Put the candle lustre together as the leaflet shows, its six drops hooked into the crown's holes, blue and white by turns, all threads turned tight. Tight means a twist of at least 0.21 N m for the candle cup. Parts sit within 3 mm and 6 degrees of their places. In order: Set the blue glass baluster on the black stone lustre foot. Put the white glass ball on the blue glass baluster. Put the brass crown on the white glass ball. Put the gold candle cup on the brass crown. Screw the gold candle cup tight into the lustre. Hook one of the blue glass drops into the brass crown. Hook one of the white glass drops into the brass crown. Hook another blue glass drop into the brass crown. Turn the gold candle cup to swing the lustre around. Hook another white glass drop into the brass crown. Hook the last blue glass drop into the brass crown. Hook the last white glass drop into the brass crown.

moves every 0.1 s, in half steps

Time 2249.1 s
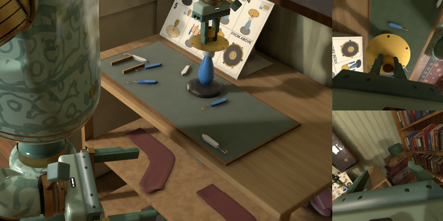C535 R498645409595507531529525408110e376632409 L537689621501600499420500440029e491582643

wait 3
L500502500
hold
hold
L500502500500500500515
hold
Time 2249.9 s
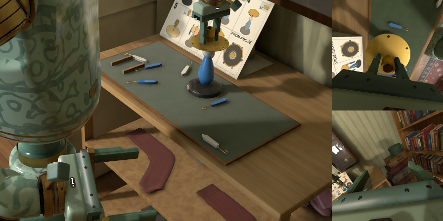C535 R498645409595507531529525408110e376632409 L537689621501600499420500440043e491582643

L500500500
hold
hold
L498500500500500500460
L498500500500500500460
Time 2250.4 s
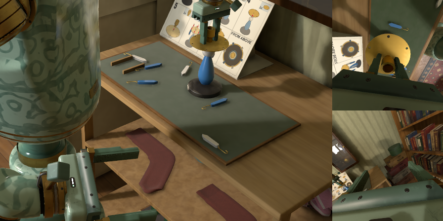C535 R498645409595507531529525408110e376632409 L537689621501600499420500440029e491582643

L500500500500500500464
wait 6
L500502500
hold
hold
L500502500500500500515
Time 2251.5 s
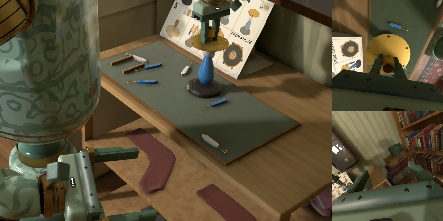C535 R498645409595507531529525408110e376632409 L537689621500600499420500440029e491582643

hold
hold
hold
L500500500500500500460
L500500500500500500460
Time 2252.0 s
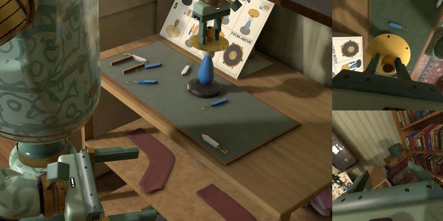C535 R498645409595507531529525408110e376632409 L537689621500600499420500440039e491582642

L498500500500500500461
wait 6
L500502500
hold
hold
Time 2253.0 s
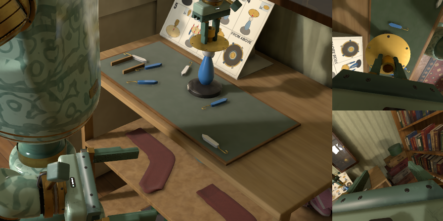C535 R498645409595507531529525408110e376632409 L537689621500600499420500440029e491582642

hold
L498502500500500500515
hold
L500500500
hold
